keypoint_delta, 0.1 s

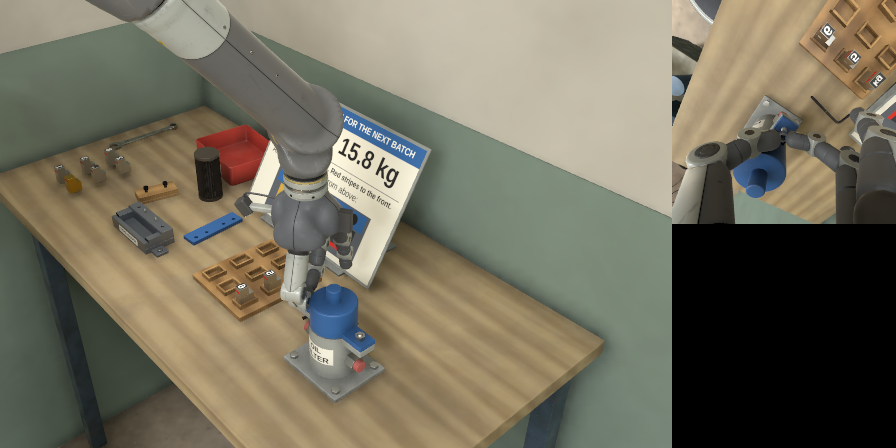R -40 709 877, 0 100 0, 29 0 96, 5, tips 0 -16 159, 30 95 176, 0 12 161, -30 95 176. Base. Camera 818, 0 56 83, 100 0 0

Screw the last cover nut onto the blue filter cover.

R499503500502500505499500495t500507496i500500500m500490494r500500500 B500500500
